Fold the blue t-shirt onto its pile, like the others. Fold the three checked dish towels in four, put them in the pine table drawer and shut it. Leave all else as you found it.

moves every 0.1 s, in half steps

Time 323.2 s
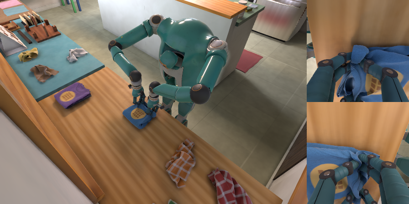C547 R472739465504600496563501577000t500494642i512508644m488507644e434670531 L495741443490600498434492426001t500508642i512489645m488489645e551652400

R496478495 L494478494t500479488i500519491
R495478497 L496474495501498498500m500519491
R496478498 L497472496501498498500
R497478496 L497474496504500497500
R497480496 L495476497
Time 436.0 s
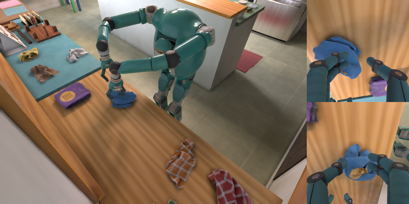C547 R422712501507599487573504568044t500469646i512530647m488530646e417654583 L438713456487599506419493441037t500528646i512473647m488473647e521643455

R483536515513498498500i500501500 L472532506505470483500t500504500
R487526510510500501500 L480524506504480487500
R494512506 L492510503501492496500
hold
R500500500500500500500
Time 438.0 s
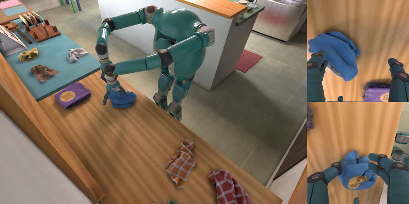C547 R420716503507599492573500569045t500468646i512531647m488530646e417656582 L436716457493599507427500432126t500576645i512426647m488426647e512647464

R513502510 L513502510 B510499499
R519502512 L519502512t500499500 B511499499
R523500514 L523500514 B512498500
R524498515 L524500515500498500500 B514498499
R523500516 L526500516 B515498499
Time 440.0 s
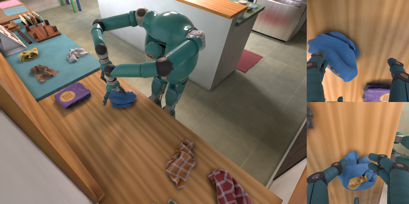C547 R420717503508599493573499569045t500468646i512531647m488530646e400656580 L436717456493599507427500432126t500575645i512426647m488426647e510641437

hold
hold
R501506496500492500500 L500502500500506500500t500496500i500505500m500504500
R501514493500484503500m500501500 L497504500499512501500t500493503i500506502m500506502
R503518491500480503500 L497504500497516500500t500497500i500502500m500503500
R501516490500480503500t500499500i500501500 L497502500497516500500t500493499i500507499m500508499
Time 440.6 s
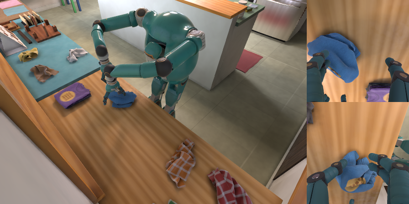C547 R420719502507600494565500576045t500468646i512531647m488530646e400657578 L435717457493600507422499437122t500570647i512430648m488431648e510642437

R501514490500480503500m500501500 L496502499499516501500t500494500i500502500m500502500
R503514491500480503500 L496504499500514500500t500488503i500509502m500509502
R503516491500482503500 L497504500499514499500t500498499i500504499m500505499
R501516493500482503500t500499500m500501500 L497504503497516500500t500494498i500509499m500509499
R501514493500480503500 L496504502499516501500t500496498i500507499m500508499
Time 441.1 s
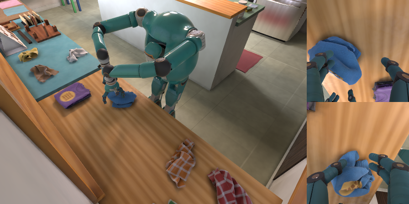C547 R421723499506600496551501586047t500468646i512531647m488531646e401659574 L434718456494600506414498449102t500560646i512441647m488442647e508642438

R503514494499480501500 L497504500499514501500t500493499i500510499m500511499
R503516494499482501500 L497504500497514500500t500493500i500510500m500509500
R501516493500482503500i500501500m500501500 L499504501497516500500t500493500i500511500m500507500
R501514493500480503500 L499504501500516500500t500493500i500505500m500505500
R503514494500480503500t500499500 L499504501500514500500t500493500i500507500m500509500
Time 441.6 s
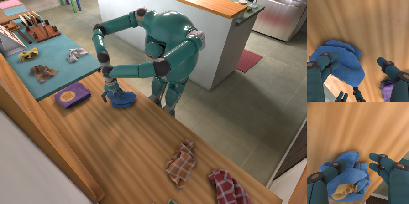C547 R421727498504600496534502594048t500467646i512532647m488532646e402661572 L434719457495600506407497462078t500550646i512454647m488453647e508643439

R504516496500480503500i500501500 L499504501497514500500t500493500m500505500
R503514497500482503500 L499504501497516500500t500492500i500508500m500508500
R500514497500482503500 L499504501499516501500t500492500i500505500m500505500
R501514496500482503500 L499504501500514500500t500490500i500505500m500505500
R503514497501486501500 L499504501499512499500t500495500i500505500m500505500
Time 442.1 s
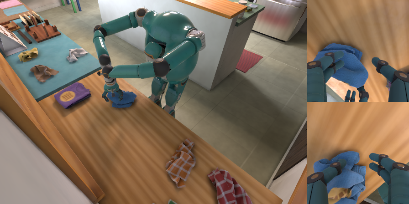C547 R422731497502600497517502599049t500466646i512532647m488532646e403663570 L433720457495600505403497476058t500538646i512462647m488463647e507644440

R504514498501492501500 L499504501499510499500t500495500i500505500m500505500
R503516497501494501500 L497502500497510500500t500496500i500505500m500505500
R501516499500494500500 L499504501497510500500t500494499i500504499m500504499
R501514499500496500500 L499504501499508499500t500484496i500512498m500512498
R501514499500496503500 L499504501499508499500t500498500i500502500m500502500
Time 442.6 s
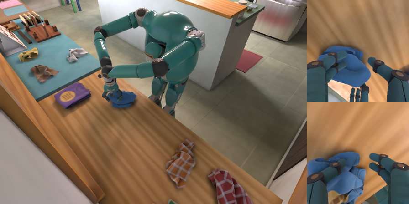C547 R422735496502600499510501599049t500466646i512532647m488532646e403664568 L433721457496600504401497485039t500527645i512471646m488471646e506645441

R503514497500494503500 L499504501500510500500t500493498i500507499m500506499
R504514498501494501500 L499504501500510500500t500505502i500499501m500499501
R501514499501494501500 L499504501499508499500t500503501
R501514499 L499504501497508500500t500503502i500499501m500498501
R501514499500496500500 L499504501497510500500m500501500
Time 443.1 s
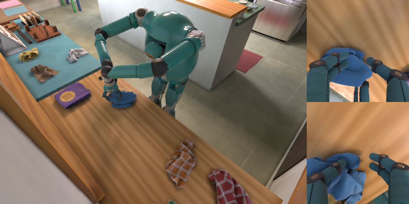C547 R423739496500600499505501600049t500466646i512532647m488532646e404666566 L432722458497600503400497493037t500527645i512473647m488473646e505645442

R501512499501494501500 L499504501499508499500i500501500m500501500
R501508499
L500500500500502500500
hold
hold
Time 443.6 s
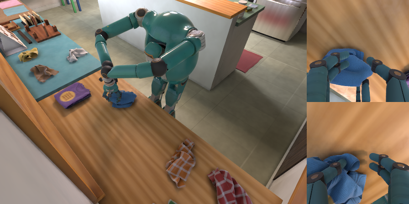C547 R423741495500600500503500600049t500466646i512532647m488532646e405667566 L432723458498600502400498497036t500527646i512474647m488474646e504646442

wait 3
R500504500
hold
R500504500
R499504501
hold
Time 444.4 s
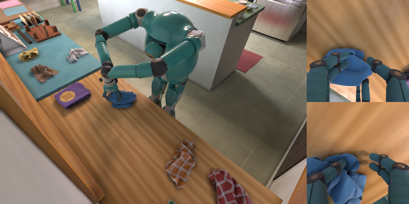C547 R423742496500600500503500600049t500466646i512532647m488532646e405667566 L432723458498600502400498497036t500527646i512474647m488474646e504646442

R500504500
R500504500
R500506500t500503499i500498500m500498500
R499504499t500513497i500491498m500491498
R500504497t500505500i500495500m500495500
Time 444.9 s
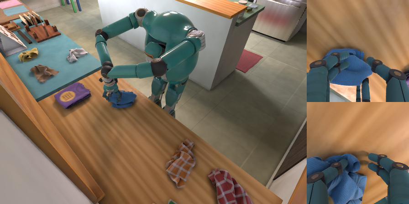C547 R423742495500600500503500600039t500472644i512528646m488528645e405668566 L432723458498600503400498497036t500527646i512474647m488474646e504646442

Rt500500501i500500501m500500501
R499502499t500505500i500495500m500495500
R500502497t500501501i500497500m500498500
Rt500503501i500495500m500495500
R500502497t500503501i500496501m500496501
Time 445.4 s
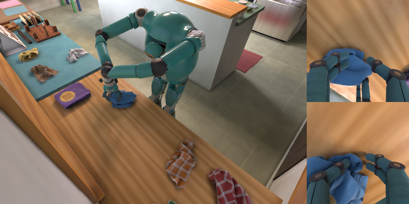C547 R423742495500600500503500600032t500475645i512524646m488524646e405668565 L432723458498600503400498497036t500527646i512474647m488474646e504646442

Rt500504500i500496500
R500504497t500504500i500495500m500495500
R500504497t500505500i500494500m500494500
Ri500495500m500494500
R500504500t500504500i500495500m500495500
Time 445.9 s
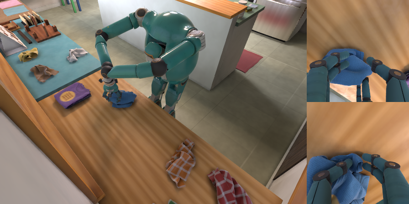C547 R423742494500600499503501600019t500480645i512517647m488517647e405668564 L432723458498600503400498497036t500527646i512474647m488474646e504646442

R500506497t500505500i500495500m500494500
Ri500495500m500494500
Rt500505500i500495500m500494500
R500506500t500505500i500494500m500494500
Rt500505500i500494500m500494500
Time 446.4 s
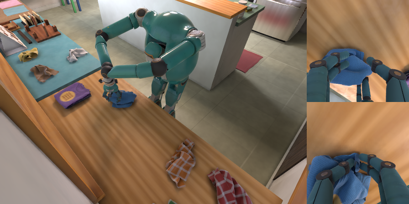C547 R423742493500600499503501600007t500485646i512509647m488509647e406668564 L432723458498600503400498497036t500527646i512474647m488474646e504646442

Rt500505500i500494500m500494500
Rt500500499i500494499m500493499
Rt500500499i500493499m500493499
Rt500508497i500494497m500493497
Rt500520492i500487493m500486492
Rt500529485i500480488m500479487
Rt500531483i500478487m500477486
hold
Rt500529483
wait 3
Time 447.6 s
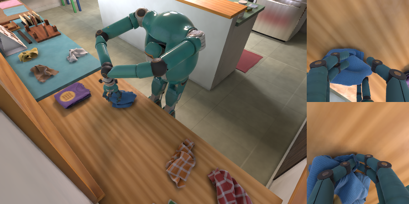C547 R423742493500600499503501600000t500488645i512504646m488504646e406668563 L432723458498600502400498497036t500527646i512474647m488474646e504646442

L501520501499508499500
L502538504499516499500
L502544504499518499500
L501538501496518499500t500501500i500499500m500499500
L504536504496518499500
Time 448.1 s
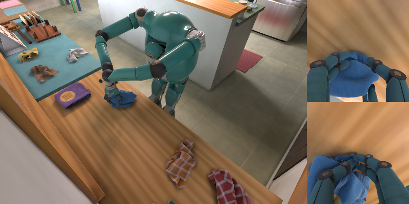C547 R423742493500600499503501600000t500488645i512504646m488504646e406668563 L433731458499600501401499510036t500527646i512474647m488474646e503650444

L503532506499518499500
L502528504
L503524506
L502520510
L500516511
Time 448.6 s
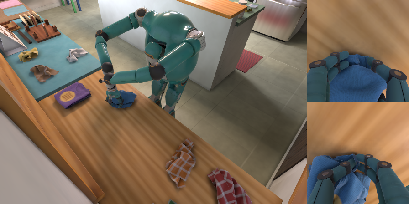C547 R423742493500600499503501600000t500488645i512504646m488504646e406668563 L434738460500600500402500518038t500528646i512473647m488473646e502654446

L502512510
L502510510
L502508513
L502506513
L502502507
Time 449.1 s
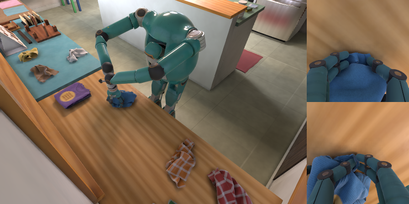C547 R423742493500600499503501600000t500488645i512504646m488504646e406668563 L434741463500600500402500518038t500528646i512473647m488473646e502656446

L500500503
hold
hold
L500502500
L500506500
L500508500
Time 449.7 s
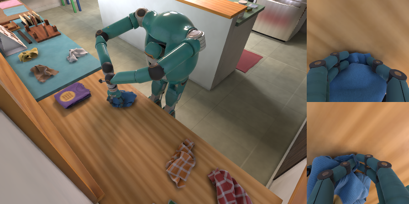C547 R423742493500600499503501600000t500488645i512504646m488504646e406668563 L434741464500600500402500518038t500528646i512473647m488473646e501656447

L500508500
L500506500m500500501
L500508500
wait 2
L499506501t500495499i500503499m500502500
Lt500488497i500508498m500507499
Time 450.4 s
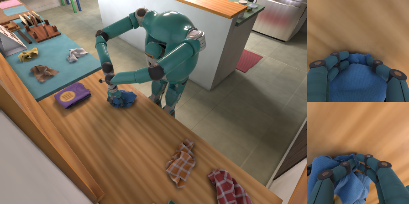C547 R423742493500600499503501600000t500488645i512504646m488504646e406668563 L434742464500600500402500518036t500527646i512473647m488474646e501657447

L497506500499502501500t500482494i500513497m500512497
Li500512497m500512497
Lt500488495i500511497m500512497
Lt500497500i500505500m500506500
L499502501t500502502i500500501m500502501
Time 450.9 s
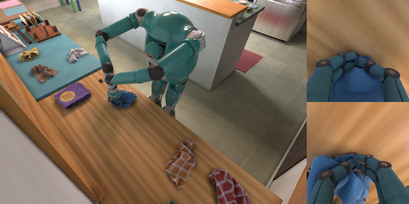C547 R423742493500600499503501600000t500488645i512504646m488504646e406668563 L434743464500600500402500519003t500508640i512489643m488487643e501657447

L499504501t500504504i500498502m500499502
Lt500504503i500497502m500498502
L497506500t500504502m500498502
hold
Lt500502501i500499501m500498502
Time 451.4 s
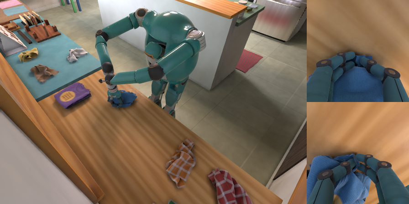C547 R423742493500600499503501600000t500488645i512504646m488504646e406668563 L434742464500600500402500519012t500514644i512485646m488486644e501657448

Lt500502501i500498501m500498502
Lt500504501i500497500m500496502
Lt500506501i500496500m500495502
L499506501t500506501i500496500m500494502
Lt500505501
L500506500t500504501m500493503
L500504500t500497499i500503499m500498501
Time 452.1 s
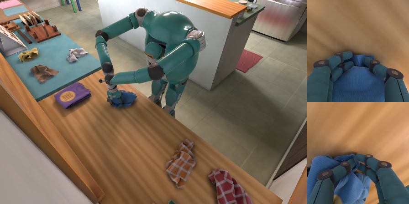C547 R423742493500600499503501600000t500488645i512504646m488504646e406668563 L434742464500600500402500519021t500521645i512480646m488484645e501657448

L500506500t500487495i500510497m500506499
Lt500477490i500517494m500513496
Lt500478489i500517493m500516494
L497504500t500482491i500515494m500516494
Lt500489496i500511497m500511497
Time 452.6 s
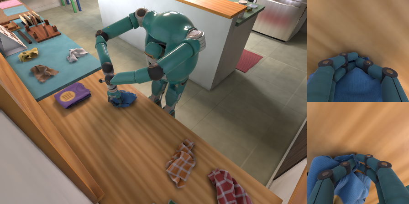C547 R423742493500600499503501600000t500488645i512504646m488504646e406668563 L434743464500600500402500519000t500504639i512492643m488492642e501657448

L497504500t500493498i500508498m500508498
L497506500t500496499i500506498m500505499
Lt500499500i500503499m500503500
Lt500501502i500501500m500501501
Lt500500501i500502500
Lt500500501
L497506500t500493497i500507498m500507498
Lt500487493i500512495m500512496
L496506502t500482489i500517492m500517493
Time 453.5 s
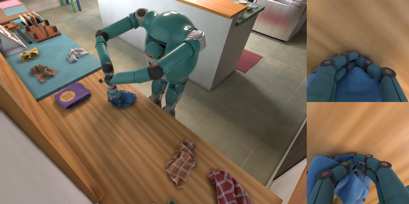C547 R423742493500600499503501600000t500488645i512504646m488504646e406668563 L433743464500600500402500519000t500505642i512493645m488492644e500657448

Lt500480488i500518491m500518492
L497506500
hold
Li500518491m500518492
hold
hold
Lt500480487
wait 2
R497490503500504497500 L500488497501496501500
R494474503497506494500 L501472496504490504500
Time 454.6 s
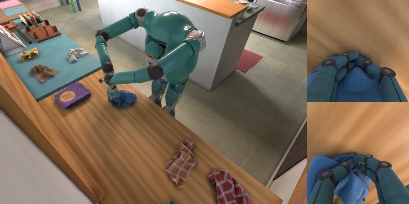C547 R423741493500600499504501600000t500488645i512504646m488503646e405668564 L433742464500600501402500518000t500504642i512494645m488494644e501657448

R493464499496506493500 L503462494506490505500
R493464499497508494500 L505462494504490504500t500479487
R494466500496510496500 L508462494504488504500
R494466500493512496500 L510464493504486507500i500518490
R494466500491512497500 L508466491506486508500
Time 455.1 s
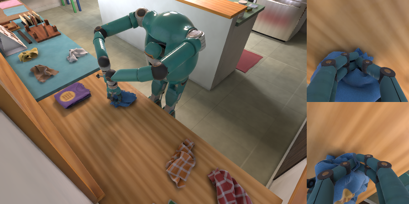C547 R421731493505600494512505599000t500488645i512504646m488503646e403663568 L434731462494600504400493506000t500504642i512494645m488494644e506650441

R494466500491512497500 L510466490504486507500m500518491
R492466500493512496500 L510466490504486507500
R492468500493512496500 L511466488504486507500
R493468499493512496500 L512466487504486507500
R493468499491512497500 L512466487504486507500
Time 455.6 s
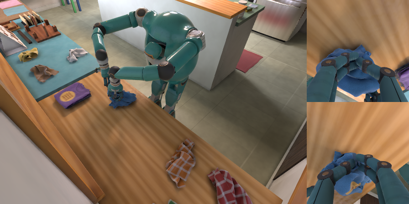C547 R419722493506599486524512596000t500488645i512503646m488503646e401660574 L437721459486599506401486493000t500504642i512494645m488494644e514645434

R492466500491514497500 L512468487504486507500
R492468500493514496500 L514468485504486507500
R490468499493512496500 L514468483504486507500
R491468497491512497500 L514468483503486508500
R490468499491512497500 L516470483503486508500
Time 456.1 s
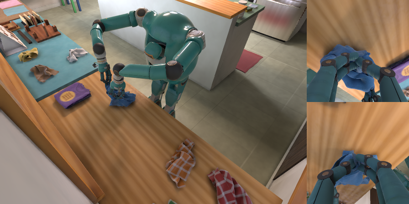C547 R417713492506597477536519591000t500488645i512503646m488503646e400656579 L440712455477597507404479479000t500504642i512494645m488495644e523640429

R490468499491512497500 L518470481504486507500
R490468499491512497500 L518470481504484507500
R491470497493512496500 L516472483504486507500
R496482499 L511482488
L504496496501498501500
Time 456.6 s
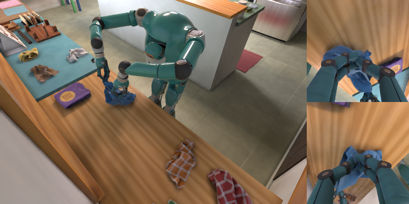C547 R415705492506595470545524586000t500488645i512503646m488503646e399653582 L444704450470595507409474468000t500504642i512494645m488495644e531636425

R499500501500500500500 L500502500
hold
R500500500
hold
hold
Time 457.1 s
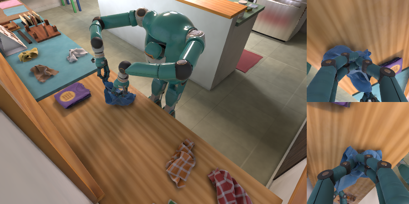C547 R415705492506595470545524586000t500488645i512503646m488503646e399653583 L444705450470595507409474467000t500504642i512494645m488495644e532636425

hold
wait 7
R500498500 L501498499
R500486497497502500500 L507486493500496503500
R503472494496502502500 L514472485500494506500
R503466494493502502500 L518464484502494507500
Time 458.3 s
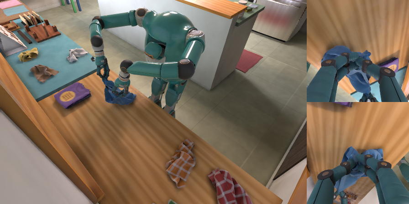C547 R415701491505594468546527585000t500488645i512503646m488503646e399652583 L446701448467594506411471465000t500504642i512494645m488495644e535635424

R503466494493502502500 L518464484503494506500
R501466496494502500500 L516466483502494504500
R498464496494502500500 L516466483502494504500
R498462496493502502500 L515464484502494504500
R501462496494502503500 L514462485502494507500
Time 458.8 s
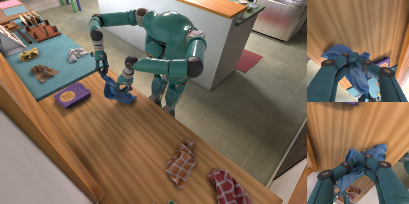C547 R415691489503592461547533582000t500488645i512503646m488503646e399649584 L451691444462592506415468459000t500504642i512494645m488495644e543631422

R500464497496502502500 L514462485502494507500
R497464497494502500500 L514464485502494504500e527478498
R497462497493502502500 L512464487502492504500e524476501
R497464497493502502500 L511462488502492504500
R497460497 L511460488500494506500i500519490
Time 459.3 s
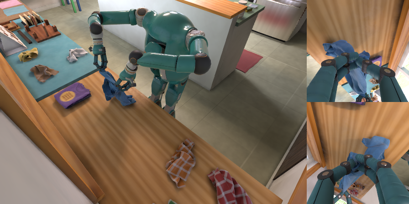C547 R415680488501590456548538579000t500488645i512503646m488503646e399644585 L454680441457590504419464454000t500504642i512494645m488495644e550625422

R496464499496502502500 L512462487500494506500
R496462499494502503500 L511460488500494506500
R496462499494502503500 L510460490502496504500
R493460499496504502500 L510460490502496504500
R492460500496504502500 L511460488500496506500
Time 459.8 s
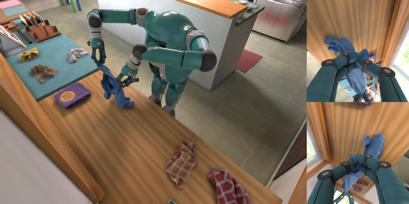C547 R414671487499588452549542577000t500488645i512503646m488503646e399640585 L456671439453588503423460450000t500504642i512494645m488495644e556622422

R492460500496504502500 L511460491499496504500
R490460502496504502500 L510458490499496504500
R490458502496504502500 L508458488499496504500
R489458503496504502500m500479488 L508458488499496504500
R489458503496504502500 L510458490500494506500
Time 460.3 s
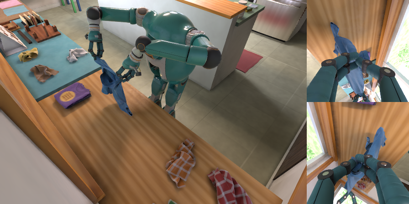C547 R413659487497585448550546573000t500488645i512503646m488502646e399636585 L458659437449586500427456448000t500504642i512494645m488495645e560618423

R487458502497504503500e502474504 L510458490
R486458503497504503500 L510456490499496504500
R485462505497504503500 L507458490499496504500
R487474505 L507474493500496503500t500479487
hold
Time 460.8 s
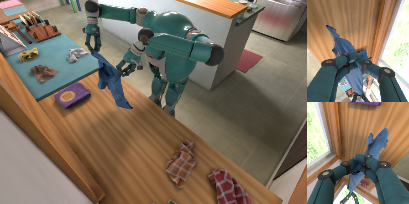C547 R411649487495583445551550571000t500488645i512503646m488502646e399631585 L459649436445583499430453446000t500504642i512494645m488495645e562615424

L504500493m500518490
hold
hold
hold
hold
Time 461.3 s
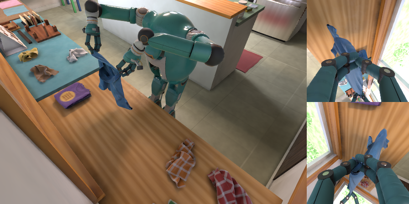C547 R411649486495583445551550571000t500488645i512503646m488502646e399631585 L459649436445583499430453446000t500503642i512494645m488495645e562615424

hold
hold
E500488
E500464
E500437
